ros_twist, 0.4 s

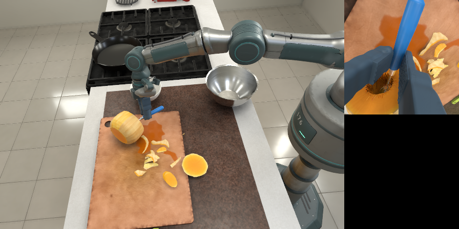R 781 -103 1007, -2 30 -95, -39 87 28, 14. Camera 693 546 1792, -1 -63 -77, -100 8 -4

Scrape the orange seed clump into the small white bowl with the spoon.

twist: {linear: {x: 0.001, y: -0.003, z: -0.002}, angular: {x: 0.01, y: 0.01, z: -0.03}}
gripper: {position: 0.000}
